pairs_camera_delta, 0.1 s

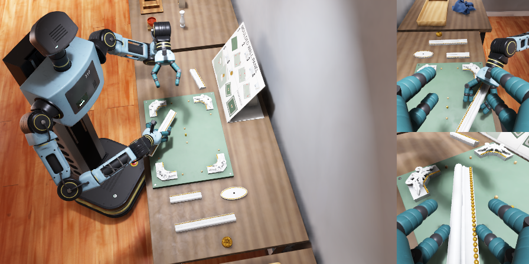R -172 -13 1641, 33 -36 87, 92 34 -20, 58, tips 19 -37 131, 19 38 131, -19 24 132, -19 -23 132. L -128 -202 1461, 10 99 1, -99 10 -7, 63, tips 19 40 131, 19 -39 131, -19 -39 131, -19 39 131. Base. Camera 1486, 1 -53 -85

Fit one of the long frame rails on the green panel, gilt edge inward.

R: position x=+0 y=+0 z=+0 grip=+1 thumb thumb_x=+0 thumb_y=+0 thumb_z=+0 index index_x=+0 index_y=+0 index_z=+0 middle middle_x=+0 middle_y=-18 middle_z=-6 ring ring_x=+0 ring_y=+19 ring_z=-6 | L: position x=+0 y=+1 z=+0 rotation rx=+0.1 ry=-0.1 rz=+0.0 grip=-1 thumb thumb_x=+0 thumb_y=+0 thumb_z=+0 index index_x=+0 index_y=+0 index_z=+0 middle middle_x=+0 middle_y=+0 middle_z=+0 ring ring_x=+0 ring_y=+1 ring_z=+0 | base forward=+5 left=-43 turn_left=+5.7
